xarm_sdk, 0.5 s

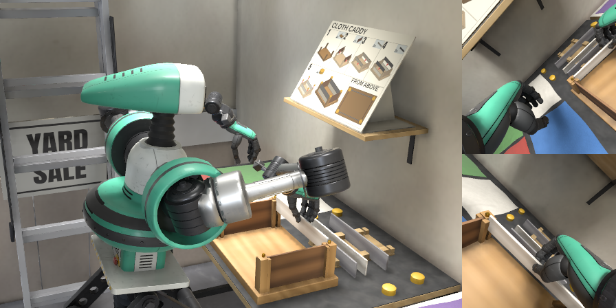R 482 43 936, 9 5 -99, 97 23 10, 0, tips 15 40 124, 20 56 126, 4 53 125, -13 49 121, -28 51 109. L 428 327 1028, 0 0 -100, -98 18 0, 30, tips 15 -25 125, 21 -70 126, 4 -70 125, -13 -69 121, -28 -72 109. Base. Camera -305 -1227 1660, 38 86 -34, 92 -40 2
right.set_servo_cartesian([482.4, 42.9, 935.9, 174.3, -1.4, 103.2])
right.set_gripper_position(0)
right.move_thumb(15.1, 39.7, 123.5)
right.move_index(20.3, 55.6, 125.7)
right.move_middle(4.5, 52.9, 125.1)
right.move_ring(-12.7, 49.2, 120.7)
right.move_little(-27.8, 51.1, 109.2)
left.set_servo_cartesian([428.2, 327.4, 1028.3, 179.9, 0.3, -100.4])
left.set_gripper_position(265)
left.move_thumb(15.5, -24.6, 124.7)
left.move_index(20.8, -69.6, 126.1)
left.move_middle(3.7, -69.5, 125.5)
left.move_ring(-12.5, -69.5, 121.5)
left.move_little(-27.9, -71.9, 109.2)
base.move(0.0, 0.0, 0.0)

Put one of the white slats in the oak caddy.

right.set_servo_cartesian([482.7, 43.1, 922.3, 174.3, -1.4, 103.2])
right.move_thumb(13.3, 72.7, 105.6)
right.move_index(19.4, 28.7, 111.7)
right.move_middle(4.8, 46.3, 122.0)
right.move_ring(-11.7, 44.6, 118.4)
right.move_little(-27.9, 51.0, 109.2)
left.set_servo_cartesian([428.1, 327.3, 1028.3, 179.9, 0.3, -100.4])
left.set_gripper_position(269)
left.move_thumb(15.5, -24.8, 124.7)
left.move_index(20.7, -69.7, 126.1)
left.move_middle(3.7, -69.7, 125.5)
left.move_ring(-12.5, -69.4, 121.4)
left.move_little(-27.9, -71.1, 109.4)
base.move(0.0, 0.1, 0.0)
